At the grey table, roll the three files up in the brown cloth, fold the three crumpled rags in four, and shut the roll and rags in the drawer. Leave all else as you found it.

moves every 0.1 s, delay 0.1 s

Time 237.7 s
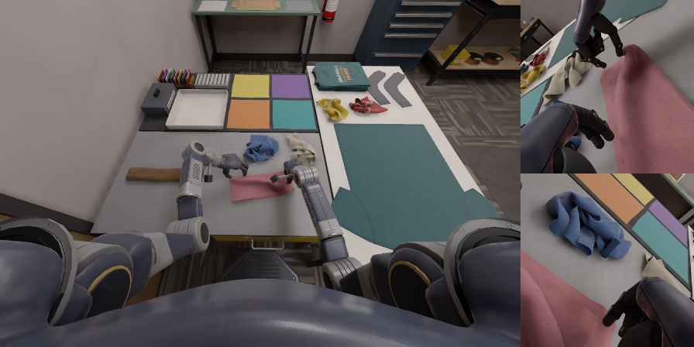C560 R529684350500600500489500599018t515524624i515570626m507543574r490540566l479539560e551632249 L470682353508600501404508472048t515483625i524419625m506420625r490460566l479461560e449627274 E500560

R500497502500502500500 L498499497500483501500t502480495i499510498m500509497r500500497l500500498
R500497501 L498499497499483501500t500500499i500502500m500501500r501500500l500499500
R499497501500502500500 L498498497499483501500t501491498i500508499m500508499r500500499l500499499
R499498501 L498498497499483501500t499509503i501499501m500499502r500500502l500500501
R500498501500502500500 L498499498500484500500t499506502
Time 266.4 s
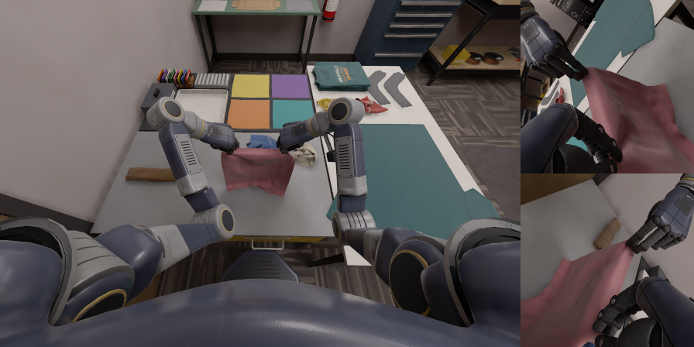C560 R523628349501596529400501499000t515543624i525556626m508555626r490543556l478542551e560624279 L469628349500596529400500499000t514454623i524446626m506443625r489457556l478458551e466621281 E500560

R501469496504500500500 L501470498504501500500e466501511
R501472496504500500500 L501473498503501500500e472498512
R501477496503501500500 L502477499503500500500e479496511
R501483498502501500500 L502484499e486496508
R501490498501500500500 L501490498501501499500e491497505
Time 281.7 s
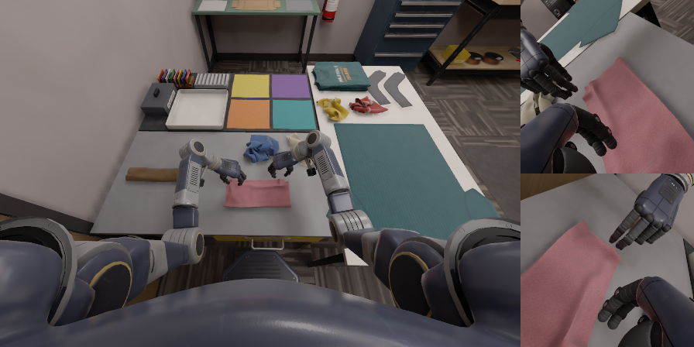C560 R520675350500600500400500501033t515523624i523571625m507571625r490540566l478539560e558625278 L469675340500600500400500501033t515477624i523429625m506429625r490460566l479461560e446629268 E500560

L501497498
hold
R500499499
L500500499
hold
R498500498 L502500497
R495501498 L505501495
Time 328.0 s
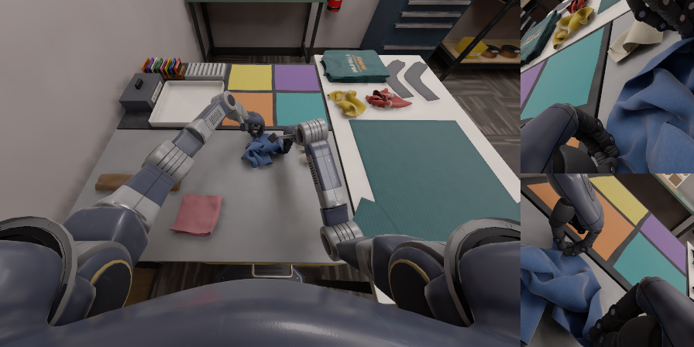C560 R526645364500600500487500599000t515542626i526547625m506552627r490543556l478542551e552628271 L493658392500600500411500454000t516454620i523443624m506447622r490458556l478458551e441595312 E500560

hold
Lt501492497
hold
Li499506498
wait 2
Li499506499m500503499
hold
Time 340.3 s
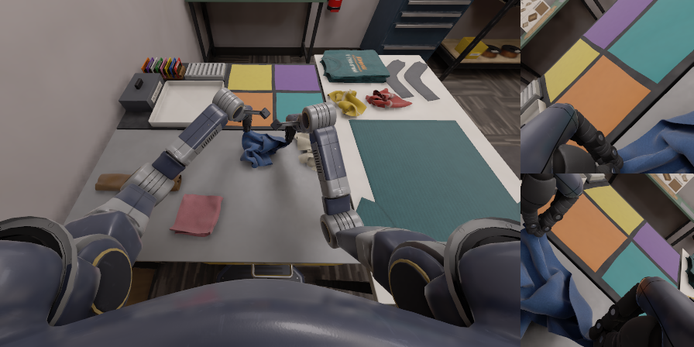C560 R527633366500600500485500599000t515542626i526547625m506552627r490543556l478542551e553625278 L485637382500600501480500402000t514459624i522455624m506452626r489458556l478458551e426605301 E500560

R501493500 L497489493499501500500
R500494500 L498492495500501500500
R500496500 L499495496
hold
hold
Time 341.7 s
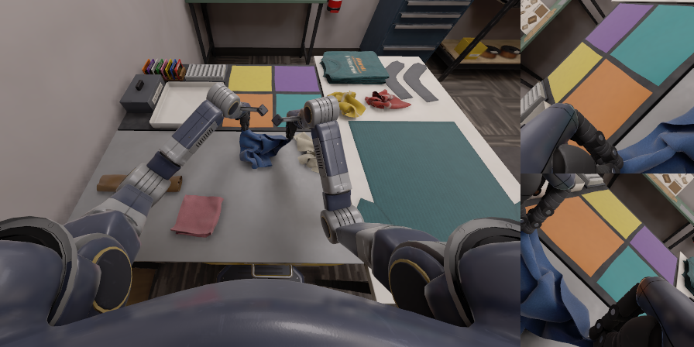C560 R527630367500600500484500599000t515542626i526547625m506552627r490543556l478542551e553625281 L483632379500600500479500402000t514459624i522455624m506452626r489458556l478458551e424606301 E500560

R500474499e500478503 L500474499e500477502
R500477499e500479502 L500477499e500478502
R500480499e500480501 L500480499e500480501
R500481499e500480500 L500480499e501480500
R500479499e500479501 L500478499e501479500
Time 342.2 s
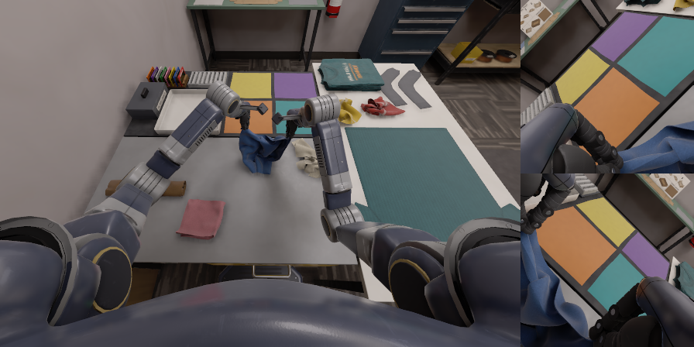C560 R527629367500600500484500599000t515542626i526547625m506552627r490543556l478542551e553624282 L483631379500600500479500402000t514459624i522455624m506452626r489458556l478458551e424605301 E500560

R500479499e500479500 L500479499e500479500
R500479499e500479500 L500480499e500479500
R500479499e500479500 L500479499e500479500
R500479499e500479500 L500479499e500479501
R500481499e500480500 L500480499e500480500
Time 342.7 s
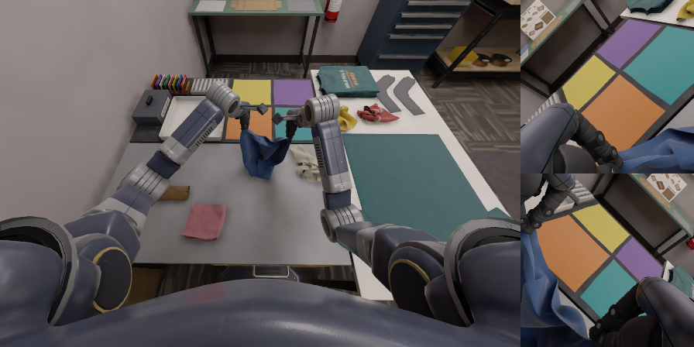C560 R527629367500600500484500599000t515542626i526547625m506552627r490543556l478542551e553624282 L483631379500600500479500402000t514459624i522455624m506452626r489458556l478458551e424606301 E500560

R500485498e501482497 L500485499e500482499
R500492498e501489498 L500492499e501489499
Re500496500
hold
hold
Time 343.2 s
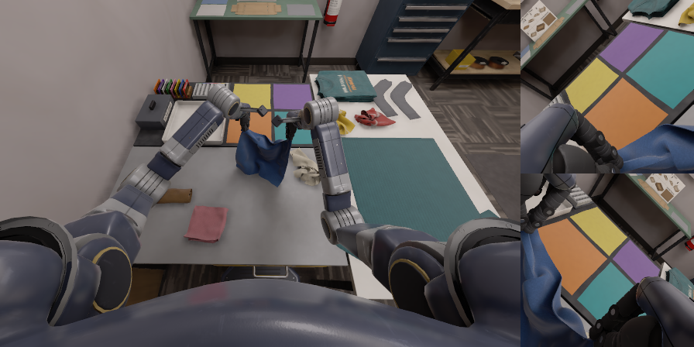C560 R527631367500600500484500599000t515542626i526547625m506552627r490543556l478542551e553624281 L483633379500600500479500402000t514459624i522455624m506452626r489458556l478458551e424605301 E500560

hold
hold
hold
hold
hold
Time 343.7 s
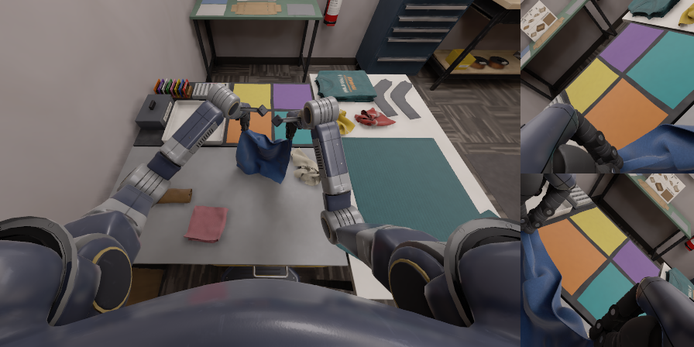C560 R527631366500600500484500599000t515542626i526547625m506552627r490543556l478542551e553624281 L483632379500600500479500402000t514459624i522455624m506452626r489458556l478458551e424605301 E500560

hold
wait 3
R500498499 L499498497
R500497499501500500500 L499496496
R500495498 L497494495501500500500
R500493497501500500500 L495492494502499500500
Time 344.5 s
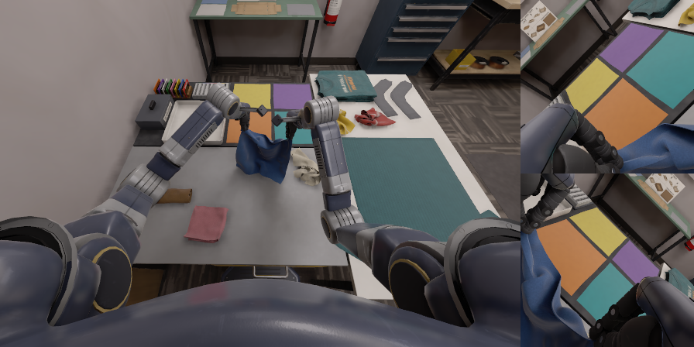C560 R527630367500600501484499599000t515542626i526547625m506552627r490543556l478542551e553624281 L483632379500600500479500402000t514459624i522455624m506452626r489458556l478458551e424605300 E500560

R499490496502500500500 L495491492
R499489496502501500500 L495490490501499499500
R499490496502501501500 L493489491502498499500
R499490496502501501500 L493489491
R499490496 L494489491502499500500
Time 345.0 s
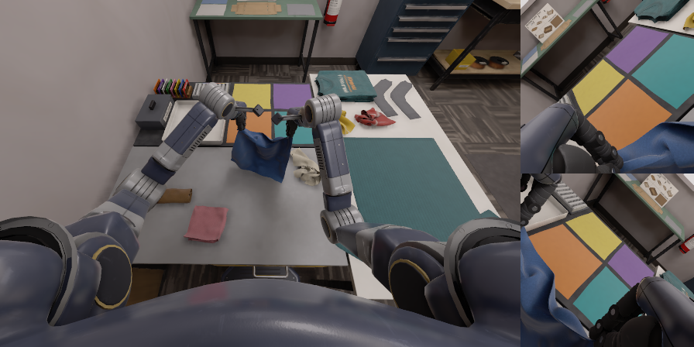C560 R527625365499600504485496599000t515542626i526547625m506552627r490543556l478542551e553624281 L480627375501600503481503402000t514459624i522455624m506452625r489458556l478458551e421607298 E500560

R499490497502501500500 L494489491502499500500
R500490497 L494489491502499500500
R500490496502501500500 L494489491502499500500
R499489496 L494489490501499500500
R499490496502500500500 L494489490501498500500
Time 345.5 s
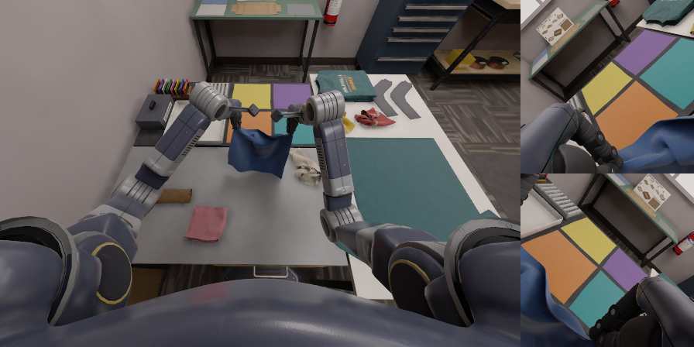C560 R526620364499600507487493599000t515542626i526547624m506552627r490543556l478542551e552623282 L476621371501600507483507402000t514459624i522455624m506452625r489458556l478458551e419608295 E500560

R500490497502501500500 L494489491502498500500
R500490496502501501500 L494489491502499500500
R499490496 L494489491502499499500e493498498
R499490497501501500500 L494489491e493498498
R499489497502501500500 L494489491501499500500
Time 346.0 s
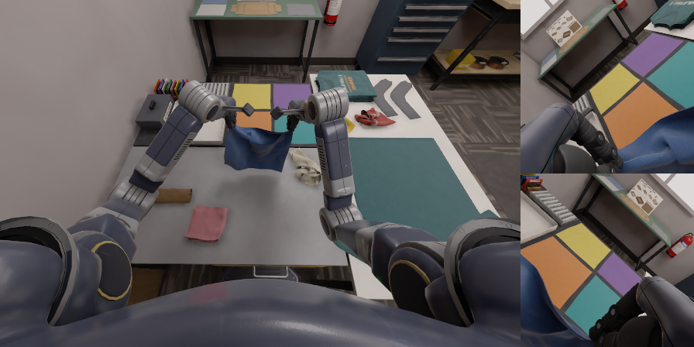C560 R526615363498599510488490599000t515542626i526547624m506552627r490543556l478542551e552623283 L473615366502599511486511402000t514459624i522455624m506452625r489458556l478458551e416608293 E500560

R500490496502501500500 L494489491502499500500
R500491496502500500500 L495490492502499500500
R499492497502500500500 L496492493501499500500
R499494498 L497494494501499500500
R500497498 L498496496
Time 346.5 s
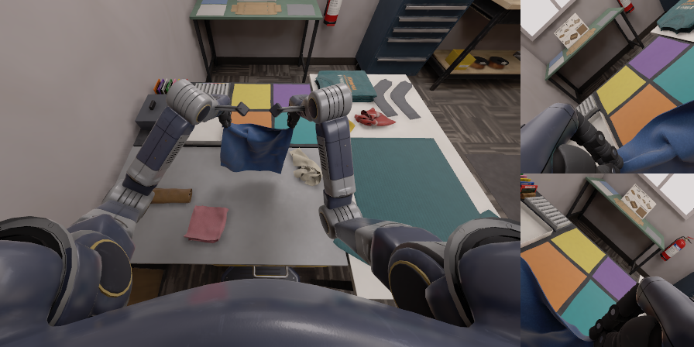C560 R525610362499599514489486598000t515542626i526547624m506552627r490543556l478542551e552622284 L470610363502599513488513402000t514459624i522455624m506452625r489458556l478458551e414609292 E500560

L499498498
R501499499
hold
hold
hold
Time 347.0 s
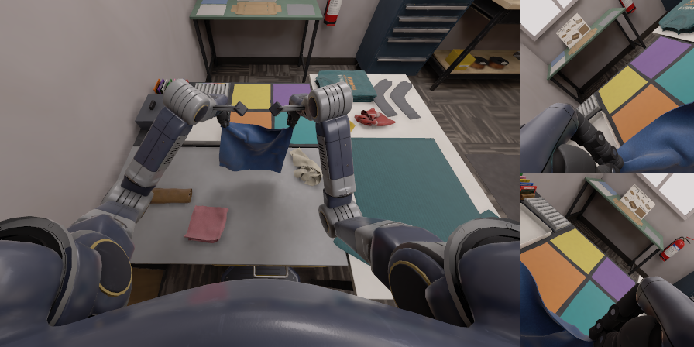C560 R525609362499599514489486598000t515542626i526547624m506552627r490543556l478542551e552622285 L469609362502599514489514402000t514459624i522455624m506452625r489458556l478458551e414609292 E500560

hold
hold
hold
hold
hold
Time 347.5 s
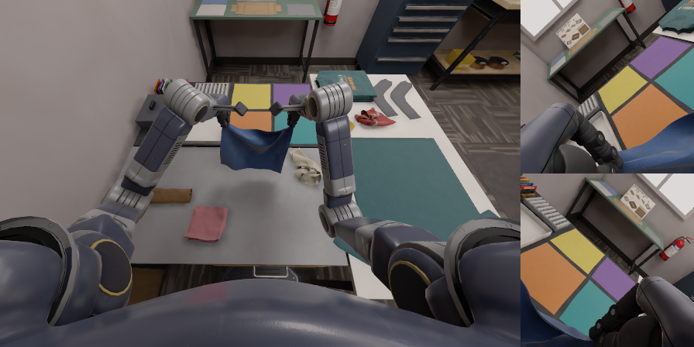C560 R525609362499599514489486598000t515542626i526547624m506552627r490543556l478542551e552622285 L469609362502599514489514402000t514459624i522455624m506452625r489458556l478458551e414609292 E500560

hold
hold
hold
hold
hold
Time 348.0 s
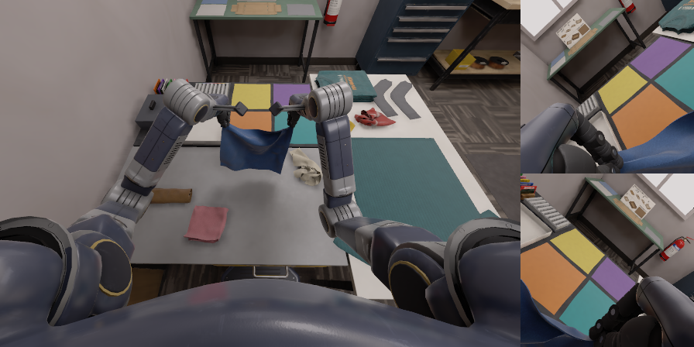C560 R525609362499599514489486598000t515542626i526547624m506552627r490543556l478542551e552622285 L469609362502599514489514402000t514459624i522455624m506452625r489458556l478458551e414609292 E500560

hold
hold
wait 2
L500500499
R500500500 L499500500
R501500501 L498502501
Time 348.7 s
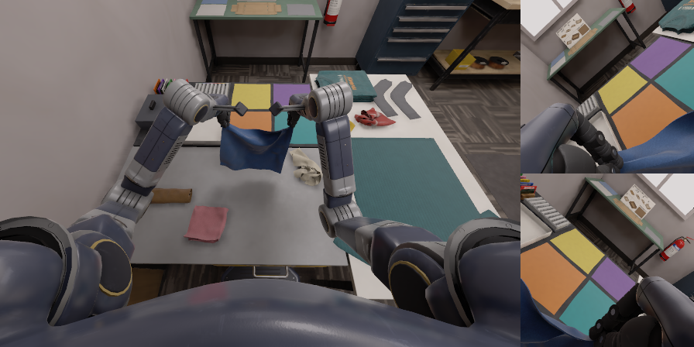C560 R525609362499599514489486598000t515542626i526547624m506552627r490543556l478542551e552622285 L469609362502599514489514402000t514459624i522455624m506452625r489458556l478458551e414609292 E500560

R502500501500501500500 L497503502500499500500
R502501502 L497504502
R502501503 L496504502
R502501503501501501500 L496505503
R502501503 L496504503501499500500
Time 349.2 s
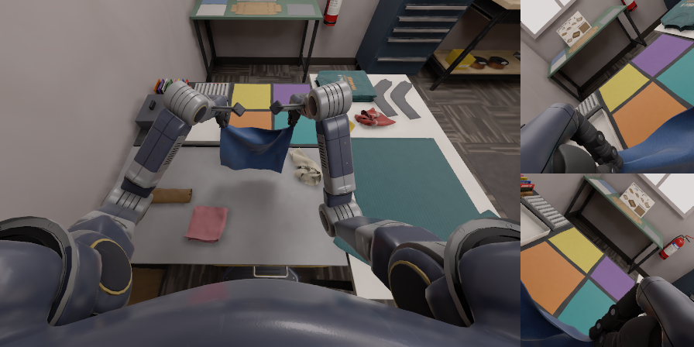C560 R526610363499599514491486599000t515542626i526547624m506552627r490543556l478542551e552621285 L467612364502599514489514402000t514459624i522455624m506452625r489458556l478458551e413609290 E500560

R502501503500501500500 L496504503
R502501503 L496504503500499500500
R502501502 L496505503
R502501502500501500500 L496505503500499500500
R502501503 L496504503
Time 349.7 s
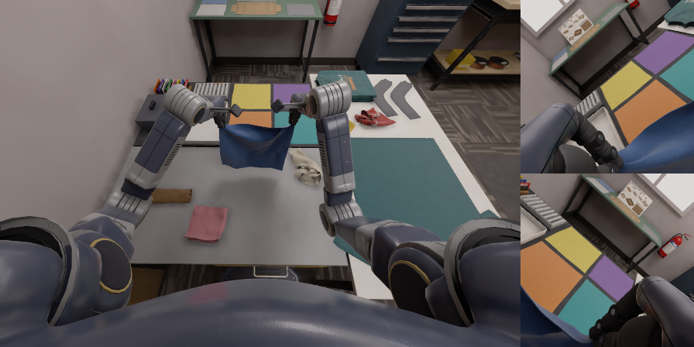C560 R527611366499599514492486599000t515542626i526547624m506552627r490543556l478542551e552621285 L465615366502599514491514401000t514459624i522455624m506452625r489458556l478458551e413611289 E500560

R502501503 L496504502
R502501502 L496504502
R501501502 L497503502500499500500
R501500501500501500500 L498502501
R501500500 L499501500
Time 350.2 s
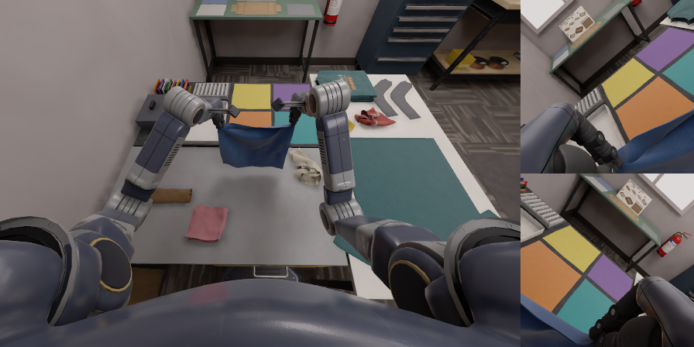C560 R528612368499599514493486599000t515542626i526547624m506552627r490543556l478542551e552621286 L463617368502599514492514401000t514459624i522455624m506452625r489458556l478458551e413612288 E500560

hold
L500499499
hold
hold
hold
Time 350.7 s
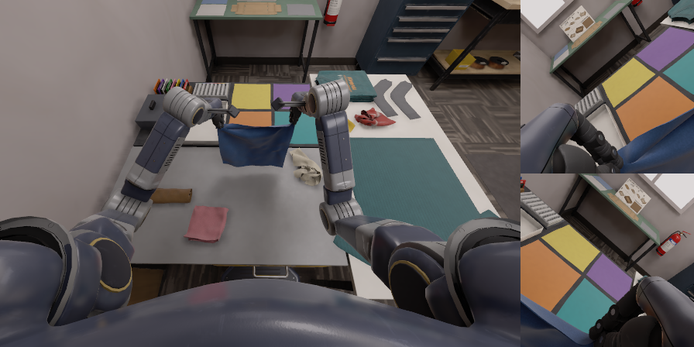C560 R528612368499599514494486599000t515542626i526547624m506552627r490543556l478542551e552621286 L462617368502599514492514401000t514459624i522455624m506452625r489458556l478458551e413612287 E500560

hold
hold
hold
hold
Le504502500
Le512508498
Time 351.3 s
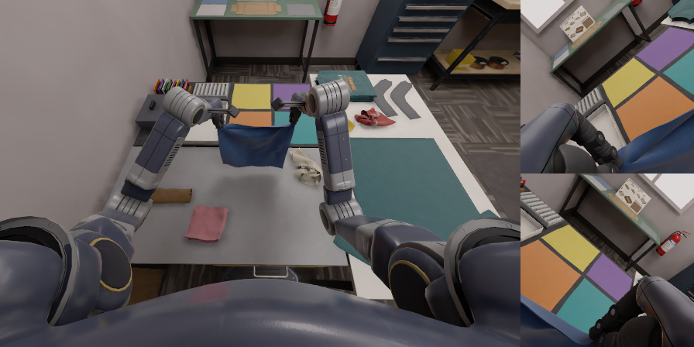C560 R528612368499599514494486599000t515542626i526547624m506552627r490543556l478542551e552621286 L462617368502599514492514401000t514459624i522455624m506452625r489458556l478458551e413612287 E500560

Le518512497
Le519512497
Le518510497
R501500499 L501501499
R501502498 L500504499
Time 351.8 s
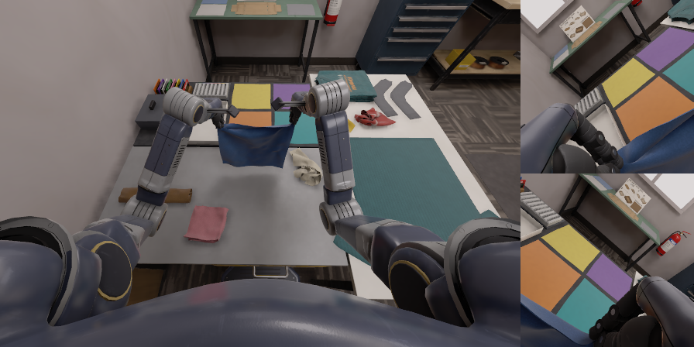C560 R528612368499599514494486599000t515542626i526547624m506552627r490543556l478542551e552621286 L462617368502599514492514401000t514459624i522455624m506452625r489458556l478458551e421617285 E500560

R500504498 L499508498
R500506498 L500512498
R500508498 L500515497
R501510497 L500517497501500501500
R501511497 L500518497
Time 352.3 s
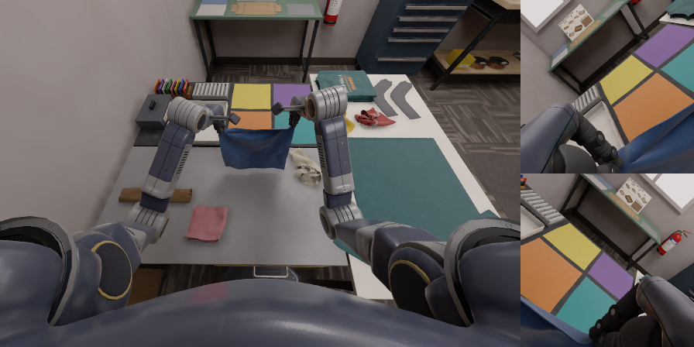C560 R528616367499599514494486599000t515542626i526547624m506552627r490543556l478542551e552622283 L462624368501599514492514401000t514459624i522455624m506452625r489458556l478458551e423620282 E500560

R500510497 L500518497
R500511495 L500517496
R500511493 L500516493
R501511490 L500514490
R501510487 L500512487
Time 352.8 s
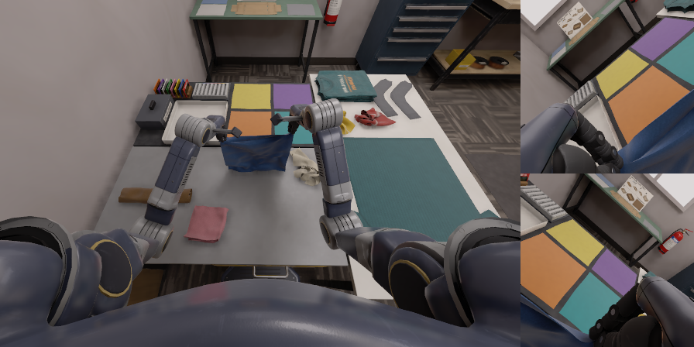C560 R528622365499599514494486599000t515542626i526547624m506552627r490543556l478542551e552625278 L462634365501599514492514401000t514459624i523455624m506452625r489458556l478458551e425625274 E500560

R501511485 L500512485
R501511484 L501512484500500500500
R500512484 L500511484
R500512485 L500511485
R500511484 L500511485
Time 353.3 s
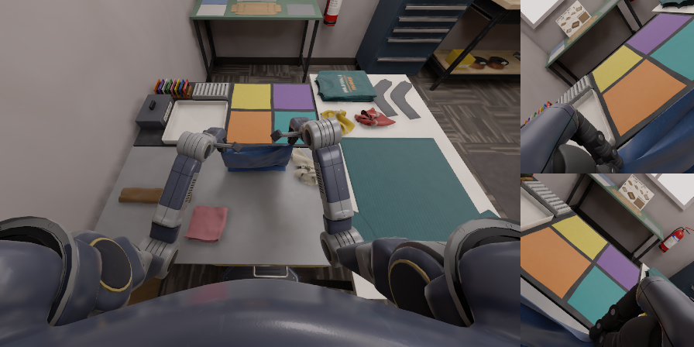C560 R528629357499599514494486599000t515542626i526547624m506552627r490543556l478542551e552629268 L462640358501599514492514401000t514459624i523455624m506452625r489458556l478458551e430629263 E500560

R500510484 L500511484
R500510483 L500510483
R501510483 L500510483
R501509483 L500509484
R500509483 L500509484
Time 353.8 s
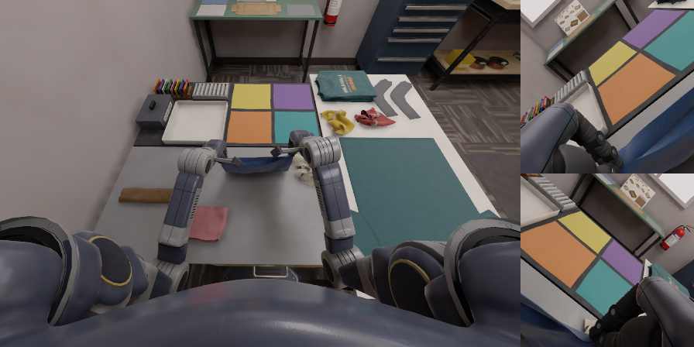C560 R528635349499599514494486599000t515542626i526547624m506552627r490543556l478542551e552632257 L462647349501599514492514401000t514459624i523455624m506452625r489458556l478458551e438632250 E500560

R500509483 L499509484
R500509482 L500510484
R500510482 L500509484
R500509483 L500509483
R500509483 L500509483
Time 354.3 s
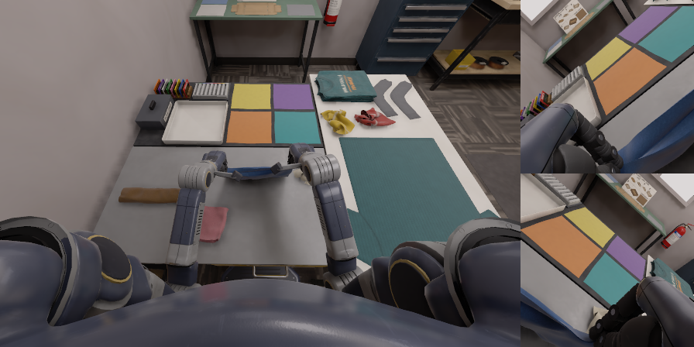C560 R528640340499599514494486599000t515542626i526547624m506552627r490543556l478542551e551633244 L462652341501599514492514401000t514459624i523455624m506452625r489458556l478458551e449632237 E500560

R500509483 L500509484
R500509483 L500509484
R501509482 L500509483
R501508482 L500509483
R500508482 L499509484
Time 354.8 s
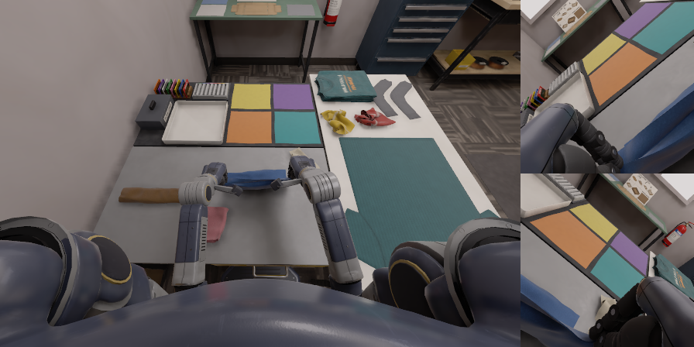C560 R528645330499599514494486599000t515542626i526547624m506552627r490543556l478542551e551631231 L462657332501599514492514401000t514459624i523455624m506452625r489458556l478458551e459628225 E500560

R500509483 L499508484e506492482
R500509483 L500508483e500492482
R500508482 L500509483e497492482
R500508482 L500509484e499492483
R500508484 L500508485e501492485
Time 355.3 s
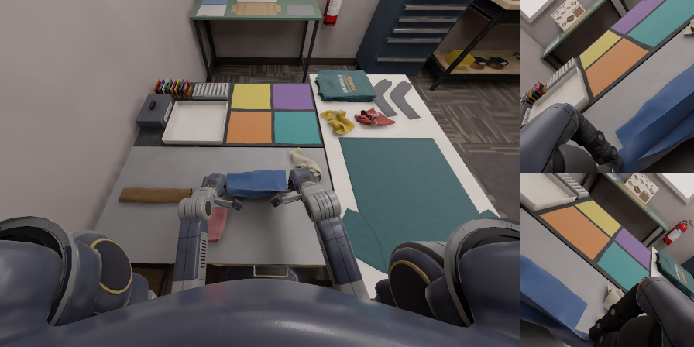C560 R528650321499599514494486599000t515542626i526547624m506552627r490543556l478542551e551627218 L462662324501599514492514401000t514459624i523455624m506452625r489458556l478458551e462623215 E500560

R500507487 L499506487e500493487
R500505490 L499504491e499495491
R500503493 L500503495
L500502497
hold
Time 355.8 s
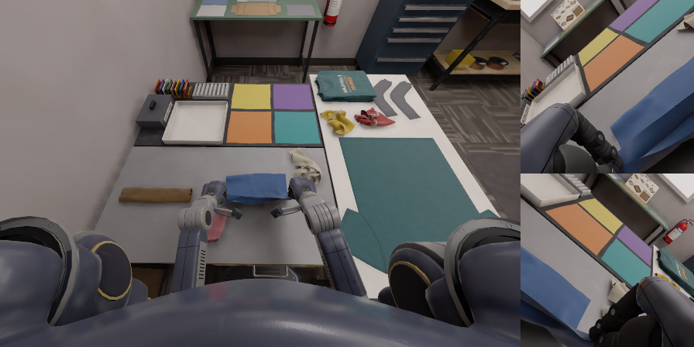C560 R528653316499599514494486599000t515542626i526547624m506552627r490543556l478542551e551623210 L462665319501599514492514401000t514459624i523455624m506452625r489458556l478458551e462620209 E500560

hold
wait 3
L499500501
hold
hold
hold
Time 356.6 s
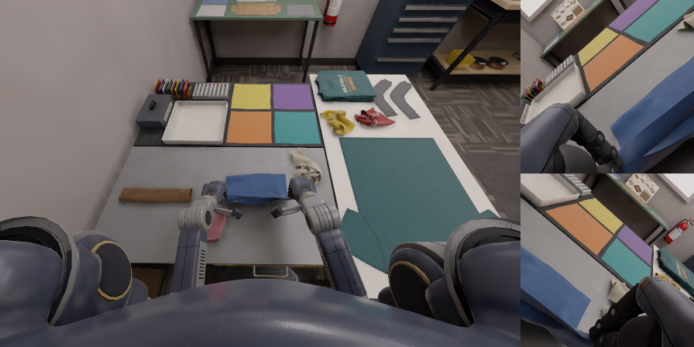C560 R528653316499599514494486599000t515542626i526547624m506552627r490543556l478542551e551623210 L462665319501599514492514401000t514459624i523455624m506452625r489458556l478458551e462620209 E500560

hold
R500501500 L500501499
R500503502 L500502499
R500505504499500499500 L500505500
R500507506 L500507501
R500508509498500500500 L499507501
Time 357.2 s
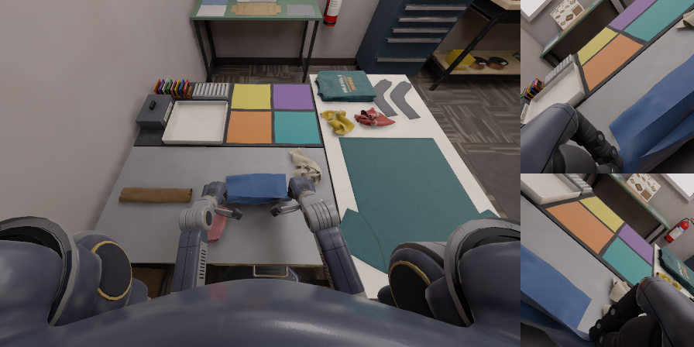C560 R528655317499599513494487599000t515542626i526547624m506552627r490543556l478542551e551624211 L462667319501599514492514401000t514459624i523455624m506452625r489458556l478458551e462620209 E500560

R500509510498500500500 L499507502
R500506511498500500500 L499506505499499500500
R500504513498500500500 L499504506
R500502514498500500500 L499502508
R500500514498500500500 L499501509499500501500
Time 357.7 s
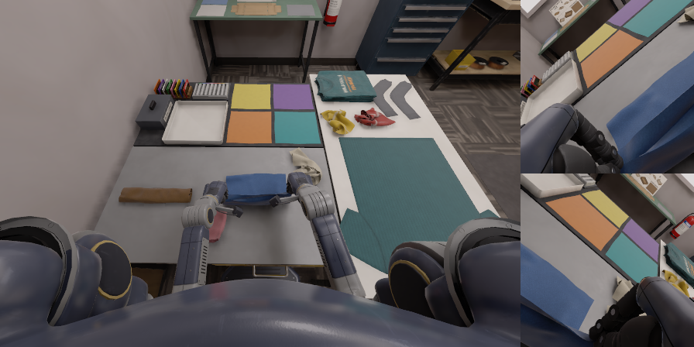C560 R528659324499600509494491599000t515542626i526547624m506552627r490543556l478542551e551627219 L462670321501599513493513401000t514459624i523455624m506452625r489458556l478458551e461621211 E500560

R499500514498500499500 L499500509
R500500515498500499500 L499500508499499500500
R500500515498500500500 L500500508
R500501514498500500500 L500501509499500500500
R500502514498500500500 L499502509
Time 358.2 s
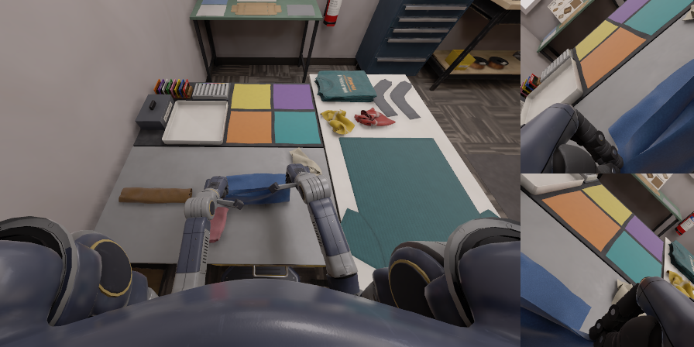C560 R527659332500600504494496600000t515542626i526547625m506552627r490543556l478542551e551631231 L462671327501599511494511401000t514459624i523455624m506452625r489458556l478458551e459625217 E500560

R500503514498500500500 L499502508499499500500
R500505513498501500500 L500502508
R500506512498501500500 L500503508499500501500
R499506512498500500500 L499504508
R499506513498500499500 L499504508499499500500
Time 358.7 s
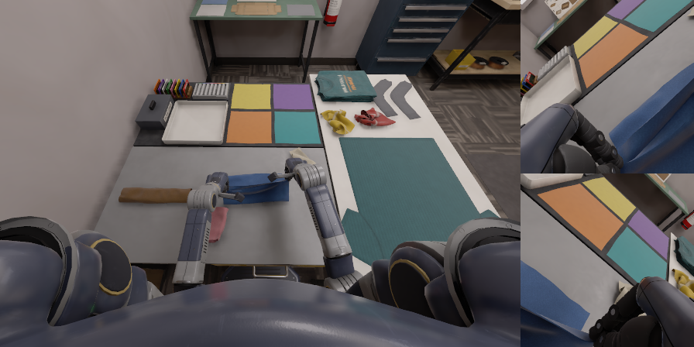C560 R527662340500600500494500600000t515542626i526547625m506552627r490543556l478542551e551632241 L461672332500600509495509401000t514459624i523455624m506452625r489458556l478458551e456628223 E500560

R499506513498501499500 L499504508
R499506513498501500500 L499504508
R500507512498500500500 L500504507499500500500
R500508511498500500500 L500505507
R500509510497500500500 L500506506499499500500
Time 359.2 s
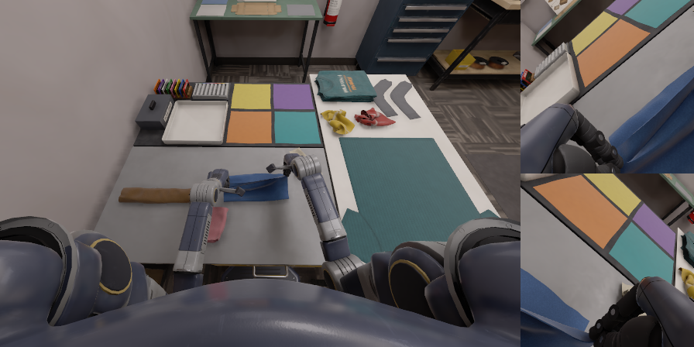C560 R527666347501600495495505600000t515542626i526547625m506552627r490543556l478542551e551632250 L461675336500600507496507400000t514459624i523455624m506452625r489458556l478458551e452630229 E500560

R500510509497500500500 L499506506
R500510509498500500500 L499506506499500500500
R500510509498500500500 L500507506499500500500
R500511509498500500500 L500507505
R500511509498500500500 L499506505499499500500
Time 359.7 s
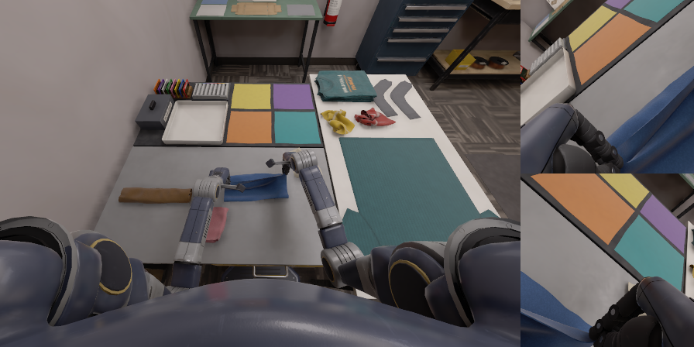C560 R527673352500599490495510599000t515542626i526547625m506552627r490543556l478542551e552632257 L461679340500600505497505400000t514459624i523455624m506452625r489458556l478458551e449631234 E500560

R500512508498500500500 L499507505
R500512507498500499500 L499507505499499500500
R500512506497500499500 L500507504
R500513505497500500500 L500507504499500501500
R500513505498500500500 L500508503
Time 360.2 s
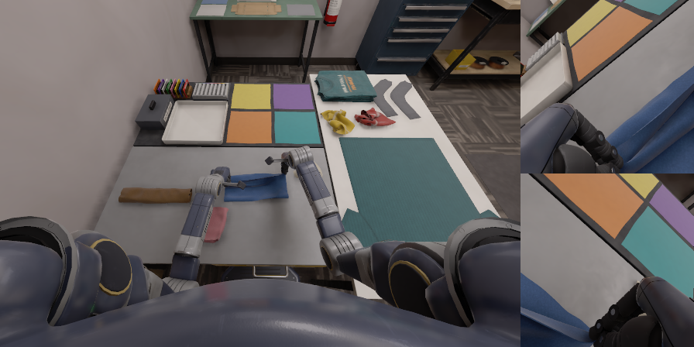C560 R527680357501599484495516599000t515542626i526547625m506552627r490543556l478542551e551630264 L461683343500600503498503400000t514459624i523455624m506452625r489458556l478458551e446632238 E500560

R500513504498500500500 L499508503499499500500
R500511504498500500500 L500507503499499500500
R500510503498500500500 L500506502499500500500
R500507502 L500504501499500500500
R501504500499501500500 L500502500
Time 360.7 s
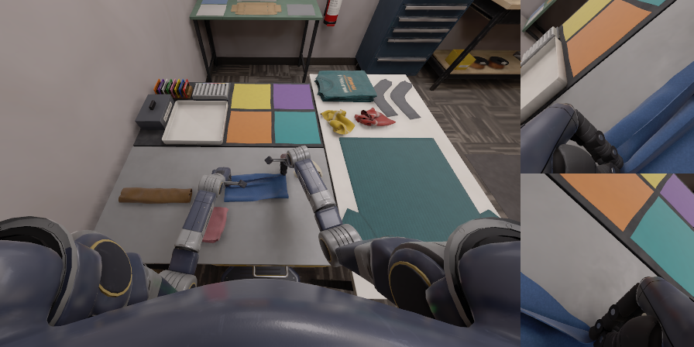C560 R527687359501598480495520598000t515542626i526547625m506552627r490543556l478542551e551629268 L461688345500600500499500400000t514459624i523455624m506452625r489458556l478458551e444632242 E500560

hold
R500500499500500500500
hold
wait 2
R501500500 L500501501
R501501500 L499502502
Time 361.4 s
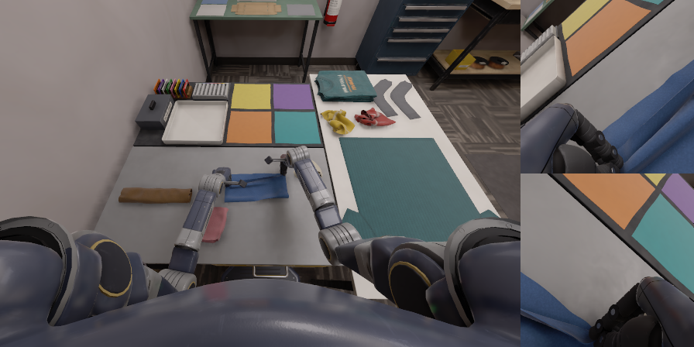C560 R527687359501598479496521598000t515542626i526547625m506552627r490543556l478542551e551629269 L461688345500600500499500400000t514459624i523454624m506452625r489458556l478458551e444632242 E500560

R500502500 L499502503
R500502500 L499501503i497509496
R501501500 L500501502
R501501500 L500502502
hold
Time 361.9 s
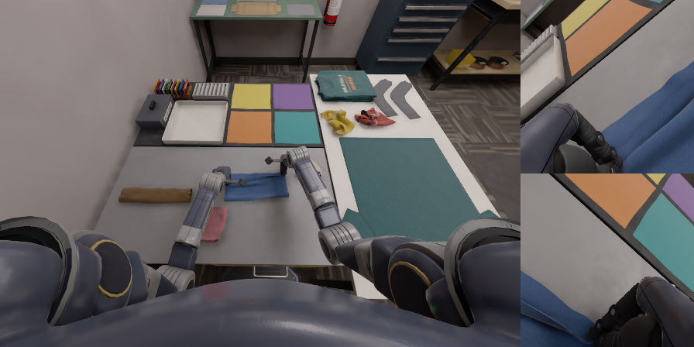C560 R527688360501598479496521598000t515542626i526547625m506552627r490543556l478542551e551629270 L461689347500600500499500400000t514459624i522454624m506452625r489458556l478458551e442632245 E500560

hold
hold
R500500501t502525490i495492497m499487493r500500501l500500501 L499501500500499500500t503481492i499507497m499509495
R500500502t501511495i497500499m500496495r500498503l500500503 L499501502t502496497i502494501m500496498r500500502l501502502
R500499503t500495498i499511501m500507497r500499505l501498506 L500501502t501514500i502479502m500483500r501502507l500501504
R500499503t500490499i500515502m499510499r500499505l501498507 L500501502t500520501i501476501m499481500r501502508l500501505
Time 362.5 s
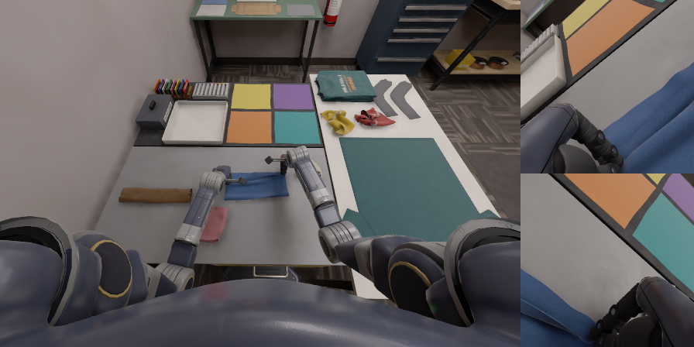C560 R527689361501598479496521598000t514541625i524548625m507553626r490542558l478541553e551628271 L460689349500600500500500400000t515459623i524451625m507448625r490458558l478460552e442632246 E500560

R500500502t502489499i500515500m499510500r500499503 L500500502t499522501i500480500m499482500r500501506l500501504
R500500502t501492500i499510499m500505501r500500502l500499503 L500499502t500510500i499489499m499490500r500501503l500500502
R500499502t500497500i499505499m500501500r500500502 L500499502t500502500m500496500r500500502l500500502
R500499502r500500502 L500499502i500499500
R500499503t500501500r500500502 L500499502i500501500l501501502
